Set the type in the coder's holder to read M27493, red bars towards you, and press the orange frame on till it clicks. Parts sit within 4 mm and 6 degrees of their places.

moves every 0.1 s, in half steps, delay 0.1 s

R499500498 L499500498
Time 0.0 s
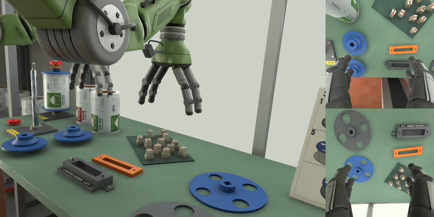C512 R504531410500600500424500565126t518426647i518574647m482574647r482426647e471494345 L445531455500600500576500435126t518574647i518426647m482426647r482574647e392494405

B498495500
B495483500
B490468500
B487459499
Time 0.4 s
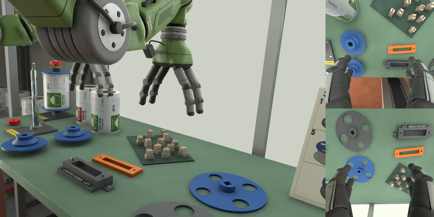C512 R505531408500600499424501565126t518426647i518574647m482574647r482426647e473494343 L446532453500600499576499435126t518574647i518426647m482426647r482574647e394494403

B487460499
B490469499
B495485500
hold
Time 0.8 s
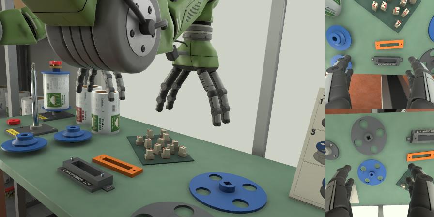C512 R516531390499600501425499566126t518426647i518574647m482574647r482426647e481494328 L457530435499600501575501434126t518574647i518426647m482426647r482574647e402494389

hold
hold
hold
L510494486
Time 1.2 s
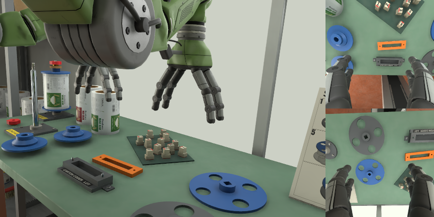C512 R513531395500600499424501565126t518426647i518574647m482574647r482426647e482494328 L454532440500600499576499435126t518574647i518426647m482426647r482574647e403494388

hold
hold
hold
hold
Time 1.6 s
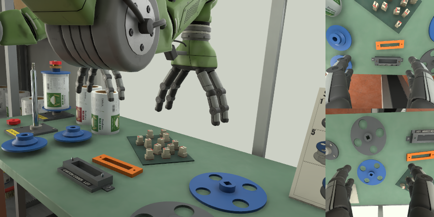C512 R515531392500600500425500566126t518426647i518574647m482574647r482426647e482494328 L456531437500600500576500434126t518574647i518426647m482426647r482574647e403494388

hold
L504500502t500495500i500505500m500505500r500495500
L514498503503502498500t500489500i500511500m500511500r500489500
L526496506505504497500t500488500i500512500m500512500r500488500
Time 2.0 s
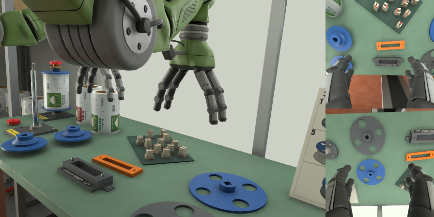C512 R514531393500600500425500566126t518426647i518574647m482574647r482426647e482494328 L456531439500600500575500434125t518571647i518429647m482429647r482571647e403494389

L535496512505504494500t500491500i500511500m500511500r500489500
L541498518507506493500t500494500i500511500m500511500r500489500
L545498520507506493500t500495500i500511500m500511500r500489500
L548498520507506493500t500495500i500511500m500511500r500489500e524508520
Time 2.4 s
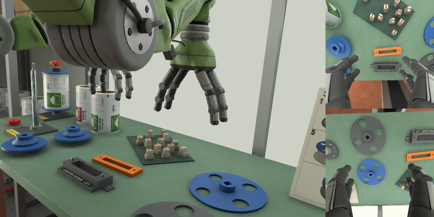C512 R515531392500600500425500566126t518426647i518574647m482574647r482426647e482494328 L464531442504600504573500431098t518558647i518444647m482444647r482556647e407497392

L548498520509508492500t500493500i500511500m500511500r500489500
L547498519509508492500t500492500i500511500m500511500r500489500
L547500519509506492500t500492500i500512500m500511500r500489500
L547508519508506490500t500491500i500512500m500512500r500488500
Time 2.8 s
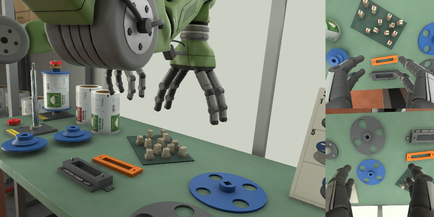C512 R515531393500600500425500566126t518426647i518574647m482574647r482426647e482494328 L475531446510599509569500428076t518550647i518458647m482458647r482542647e412499396

L547516519508506490500t500491500i500512500m500512500r500488500
L545526520508506490500t500491500i500512500m500512500r500488500
L545536520508508490500t500490500i500511500m500511500r500489500
L547544519508508490500t500488500i500506500m500506500r500494500
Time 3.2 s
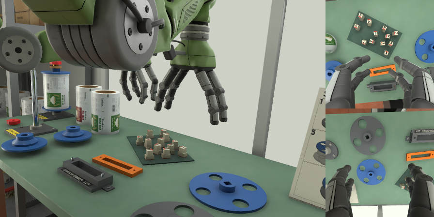C512 R515531393500600500425500566126t518426647i518574647m482574647r482426647e482494328 L486536452517597514565500424047t518537647i518474647m482473647r482527647e419505401

L547548519508506490500t500488500i500504500m500504500r500496500
L545552520508506490500t500495499i500508498m500508498r500492498
L544554518508506490500t500484494i500525490m500525490r500475490
L544556518508506490500t500496500i500499500m500499500r500501500
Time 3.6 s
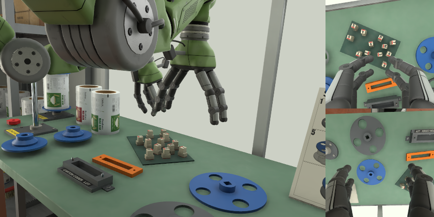C512 R515531393500600500425500566126t518426647i518574647m482574647r482426647e482494328 L496546456523596518562500422030t518526646i518481646m482481646r482519646e421509402

L545554520508508490500t500490498i500508497m500508497r500492497
L545552520508508490500t500504502i500487504m500487504r500513504
L544548518508506490500
L540542516508506490500t500505502i500490503
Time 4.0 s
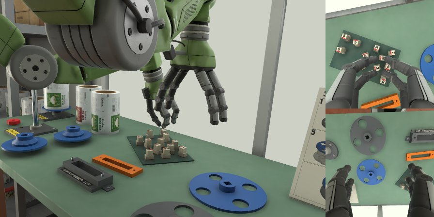C512 R515531393500600500425500566126t518426647i518574647m482574647r482426647e482494328 L506557460530593521558500419019t518519645i518485645m482484645r482516645e424513404

L535534515506506491500
L524524510503504493500
L512516506502502496500
hold
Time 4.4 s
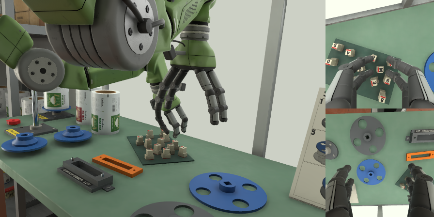C512 R515531393500600500425500566126t518426647i518574647m482574647r482426647e482494328 L513563463535591522555499417029t518523647i518478647m482478646r482522646e428514406

hold
L499498498
hold
hold
hold
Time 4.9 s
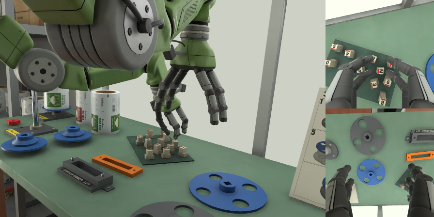C512 R515531393500600500425500566126t518426647i518574647m482574647r482426647e482494328 L514564464535591523555500416029t518523647i518478647m482478646r482522646e428514406

hold
L498498497
hold
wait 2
L497512495
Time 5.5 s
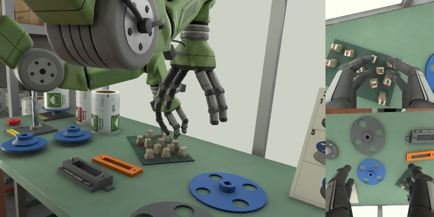C512 R515531393500600500425500566126t518426647i518574647m482574647r482426647e482494328 L513564463535591523555500416029t518523647i518478647m482478646r482522646e427514406

L496524491
L496526491
L498522497
L497520499502500499500
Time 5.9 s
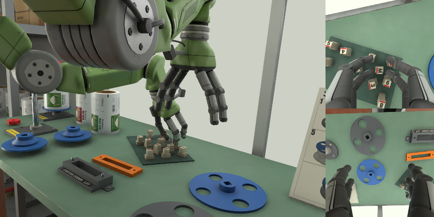C512 R515531393500600500425500566126t518426647i518574647m482574647r482426647e482494328 L513569462535591523555500416029t518523647i518478647m482478646r482522646e427515405

L497520499
L499518498
L502512499
hold
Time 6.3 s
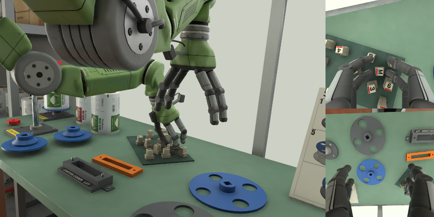C512 R515531393500600500425500566126t518426647i518574647m482574647r482426647e482494328 L513573462536590523555500417029t518523647i518478647m482478646r482522646e426516405

hold
hold
Lt500495500i500505500m500504501r500496501
hold
Lt500495500i500505500m500505500r500495500
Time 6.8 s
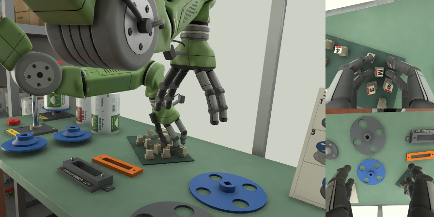C512 R515531393500600500425500566126t518426647i518574647m482574647r482426647e482494328 L513573462536590524555500416024t518520647i518480647m482479647r482521647e426516405

Lt500495500i500505500m500506500r500494500
Lt500496499i500505498m500506498r500494498
Lt500498500i500502500m500502500r500498500
L497498499t500498499i500503499m500504498r500496498
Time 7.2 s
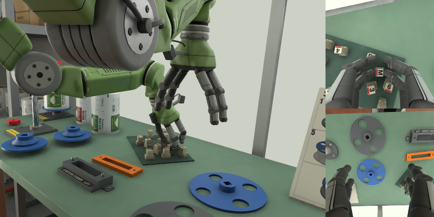C512 R515531393500600500425500566126t518426647i518574647m482574647r482426647e482494328 L513573462536590524555500416012t518514646i518486646m482484647r482516647e426516405

Lt500495498i500507498m500509497r500491497
L499494498t500492497i500512496m500514495r500486495
L499484498i500510496
L499474498t500505502i500494502m500501500r500499500
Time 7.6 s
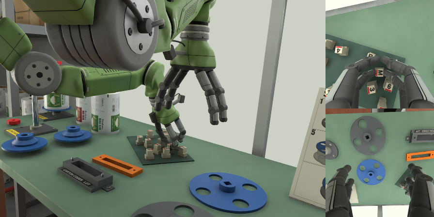C512 R515531393500600500425500566126t518426647i518574647m482574647r482426647e482494328 L513573462536590523555500417000t518508644i518494643m482485646r482515646e426516405

L499464498
L492454496499494498500i500492503m500501500r500499500
L479450490500484500500m500502500r500498500
L458454478500468500500i500499501
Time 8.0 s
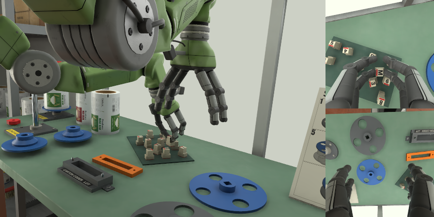C512 R515531393500600500425500566126t518426647i518574647m482574647r482426647e482494328 L512565462535590524558499418012t518514646i518486646m482484647r482516647e426515404

L435460465500450500500m500503500r500497500
L413472455498436501500
L399482446498424501500m500503499r500497499
L393492443499418503500m500504499r500496499
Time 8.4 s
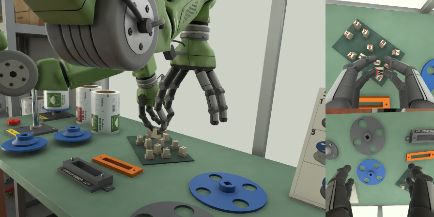C512 R515531393500600500425500566126t518426647i518574647m482574647r482426647e482494328 L497557454524590535584499446013t518514646i518486647m482484648r482516648e417516398

L390500442499416503500m500504498r500496498
L390504442499416503500
L389510441499416503500m500504498r500496498
L390514440501416502500
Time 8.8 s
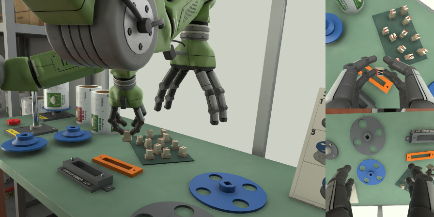C512 R515531393500600500425500566126t518426647i518574647m482574647r482426647e482494328 L473557442500591542600499503013t518514646i518486647m482485647r482515647e404515391

L389520438499416503500m500505498r500495498
L398522439498422501500
L406524445498428501500
L426524456499442503500
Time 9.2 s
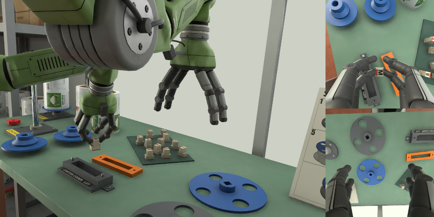C512 R515531393500600500425500566126t518426647i518574647m482574647r482426647e482494328 L451561430477591535582499557013t518514646i518486647m482485647r482515647e393513388

L451524471499462503500
L471518483499480503500m500506498r500495498
L487508492498490501500r500494498
L498502497
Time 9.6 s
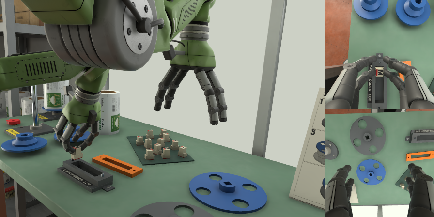C512 R515531393500600500425500566126t518426647i518574647m482574647r482426647e482494328 L441565424469591528566499575013t518514646i518486647m482485647r482515647e387513386

hold
hold
hold
L501508502m500507498
L501516502r500493498
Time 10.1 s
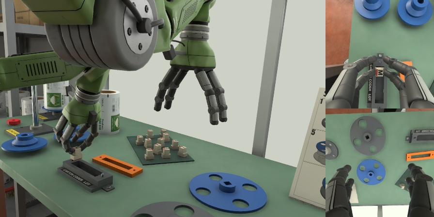C512 R515531393500600500425500566126t518426647i518574647m482574647r482426647e482494328 L441565424468591527565500576013t518514646i518486647m482485647r482515647e387513386

L501518502
L500516500
L497516499m500507498
L497514499
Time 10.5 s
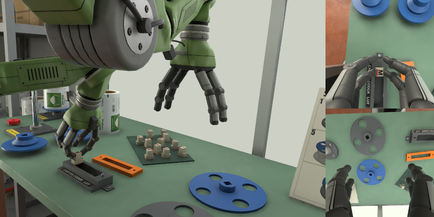C512 R515531393500600500425500566126t518426647i518574647m482574647r482426647e482494328 L442569424468591527565500576013t518514646i518486647m482485647r482515647e388514386

L497512499
L497508499m500508498r500492498
L498506501
L500506500
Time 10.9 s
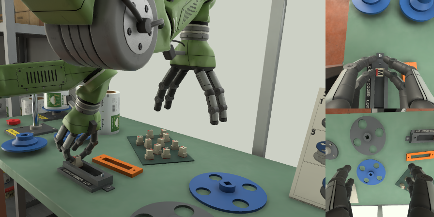C512 R515531393500600500425500566126t518426647i518574647m482574647r482426647e482494328 L441572425468591527565500576013t518514646i518486647m482485647r482515647e387515386

Lm500508497
hold
hold
Lt500505500i500494500m500502497r500498498
Lt500508501i500492500m500498498r500502498
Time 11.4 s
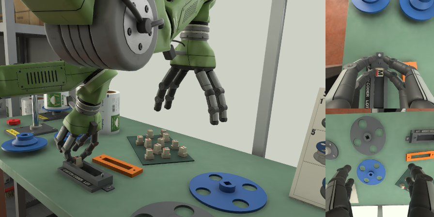C512 R515531392500600500425500566126t518426647i518574647m482574647r482426647e482494328 L441572425468591527565500576013t518514646i518486647m482485647r482515647e387516386

Lt500507500m500497498r500503498
Lm500496499r500504499
Li500498500m500495500r500505500
Lm500496502r500505501
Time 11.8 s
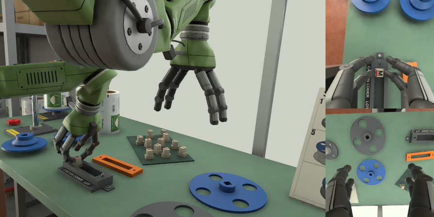C512 R515531393500600500425500566126t518426647i518574647m482574647r482426647e482494328 L441572425468591527565500576028t518522647i518479647m482482645r482518645e387516386

L499498498m500497502
L499496498r500502501
L500492500
L500486500
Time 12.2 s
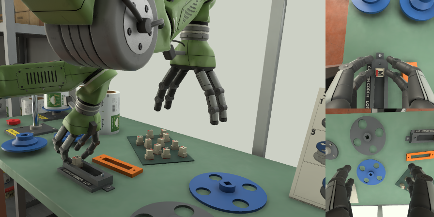C512 R515531393500600500425500566126t518426647i518574647m482574647r482426647e482494328 L441572425468591527565500576029t518522646i518478647m482478647r482522646e387515386

L505476507500496500500
L516464516500490500500
L532458532501478502500
L552458551501464502500
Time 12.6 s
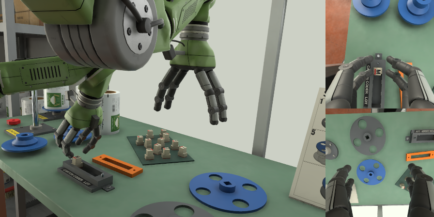C512 R515531393500600500425500566126t518426647i518574647m482574647r482426647e482494328 L442567426467591526563500578029t518522646i518478647m482478647r482523646e390514386

L569468569500452500500
L580482581500444500500
L583494586500440500500
L583502586500440500500
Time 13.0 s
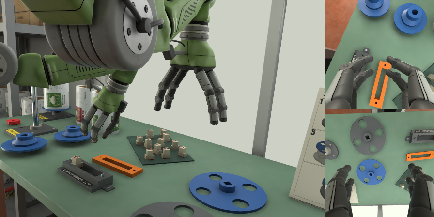C512 R515531392500600500425500566126t518426647i518574647m482574647r482426647e482494328 L456561439460591514534501594029t518522646i518478647m482478647r482523646e413510395

L583510581502442499500
L581514578502444499500
L576518574502446499500
L571520568502452496500
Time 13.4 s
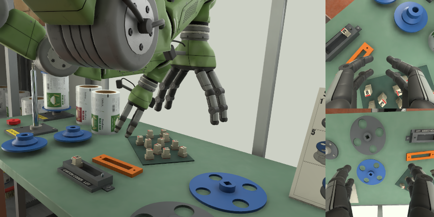C512 R515531393500600500425500566126t518426647i518574647m482574647r482426647e482494328 L474562457457590495491501600029t518522646i518478647m482478647r482523646e438505415

L560520556502460496500
L541518538502470496500
L524516520503482498500
hold
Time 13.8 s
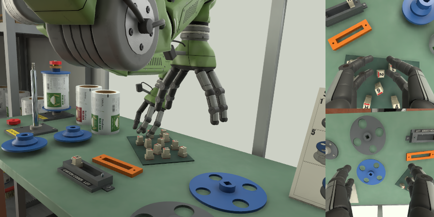C512 R515531393500600500425500566126t518426647i518574647m482574647r482426647e481494328 L486566469460590482461501592029t518522646i518478647m482478647r482523646e452500430

hold
Le503472505
L499500498
hold
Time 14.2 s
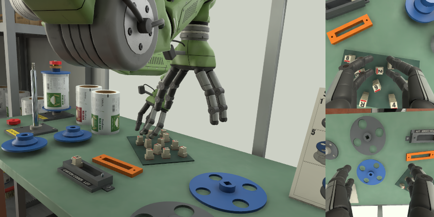C512 R515531392500600500425500566126t518426647i518574647m482574647r482426647e481494328 L488568470461590482458500591029t518522646i518478647m482478647r482523646e454499432

hold
L499506498
L499514498499498498500
L499518498
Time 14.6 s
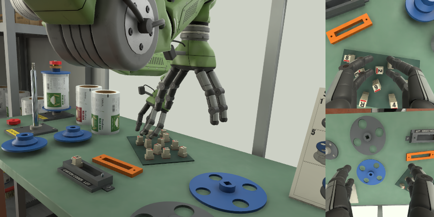C512 R515531393500600500425500566126t518426647i518574647m482574647r482426647e481494328 L488569470461590482459500591029t518522646i518478647m482478647r482523646e454499432

L499520498
L499518498
L498512497
hold
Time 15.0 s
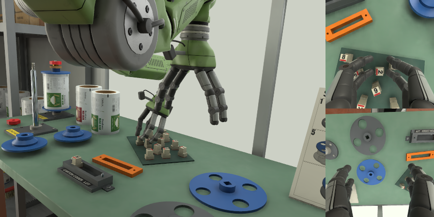C512 R515531393500600500425500566126t518426647i518574647m482574647r482426647e481494328 L488573470462590481458501591029t518522646i518478647m482478647r482523646e455498433

L499500498
hold
hold
Lt500498500i500503500m500503500r500498500
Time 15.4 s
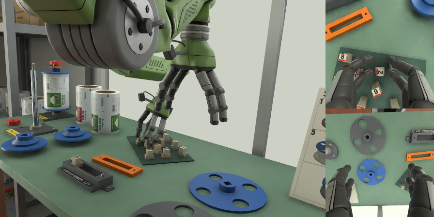C512 R515531393500600500425500566126t518426647i518574647m482574647r482426647e481494328 L488574470462591481458501591029t518522646i518478647m482478647r482523646e455498433

Lt500495500i500506500m500505500r500496500
Lm500505500r500496500
Lt500495500i500506500m500505500r500496500
Lt500496500m500504500r500496500
Lr500496500
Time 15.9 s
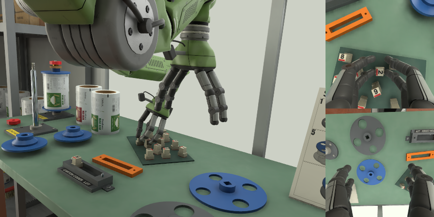C512 R515531393500600500425500566126t518426647i518574647m482574647r482426647e481494328 L488574470462591481458501591018t518517646i518483647m482483647r482519646e455498433

Lt500497499i500506498m500506498r500495499
Lt500494498i500510496m500511496r500491497
Lt500500501i500499500m500501499r500497500
Lt500502501
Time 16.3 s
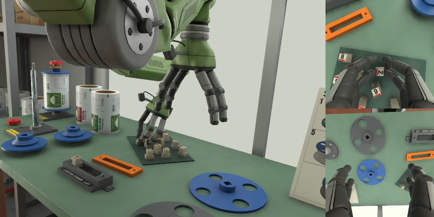C512 R515531393500600500425500566126t518426647i518574647m482574647r482426647e481494328 L488574470462591481458501591004t518511645i518492644m482486646r482516646e455498433

L496496498
L496488498m500502500r500497500
L499478498r500497499
L499468498m500503500r500496499
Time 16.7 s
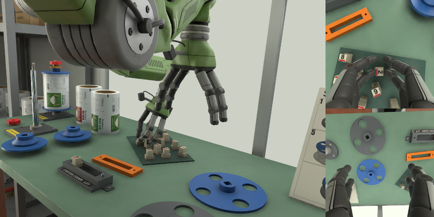C512 R515531393500600500425500566126t518426647i518574647m482574647r482426647e481494328 L488573470462591481458501591012t518514647i518486646m482484647r482516647e454498433

L495460496501502502500
L486454487501508502500m500504499
L477452474500516500500
L464462459500524500500m500505499
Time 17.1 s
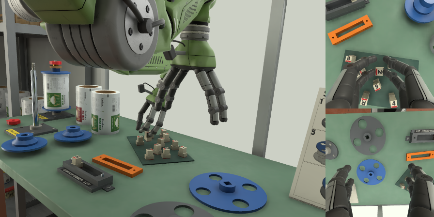C512 R515531393500600500425500566126t518426647i518574647m482574647r482426647e481494328 L487565469461591483460500592012t518514647i518486646m482484647r482515647e452500430

L455474449498530501500
L446480440499538503500m500505498r500496498
L437486427499546503500m500505498
L427494415499554503500m500506498
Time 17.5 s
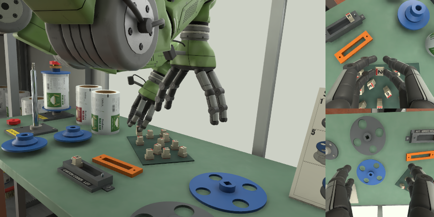C512 R515531393500600500425500566126t518426647i518574647m482574647r482426647e481494328 L479559460459591492481500598012t518514647i518486646m482484647r482515647e442501418

L419500408499560503500r500495498
L418504406498562501500
L418510406497562502500m500506498
L422516408498560504500r500494498
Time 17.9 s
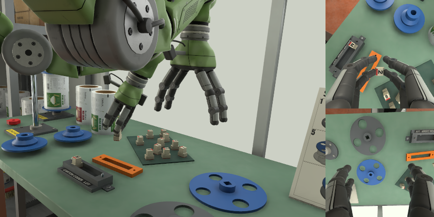C512 R515531392500600500425500566126t518426647i518574647m482574647r482426647e482494328 L463558442460591510522499598012t518514647i518486646m482485647r482515647e420505399

L429518415499554503500
L440518430499546503500m500506497
L456518450499532503500
L474518469498518501500r500493498
